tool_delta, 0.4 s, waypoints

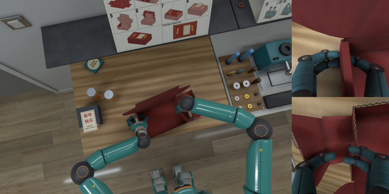R 222 1121 152, 17 98 8, -91 19 -38, 22, tips 0 -19 129, 12 27 135, -12 14 128. L -57 1174 100, -17 80 58, 95 -1 30, 8, tips 0 16 129, 12 -10 127, -12 -9 128. Base. Camera 1193, 0 98 18, 100 0 0

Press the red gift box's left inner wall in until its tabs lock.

R500500510502501500478t500518490i500488491m500490495 L499500503501501500497t500497498i500500500m500500500 B500500500
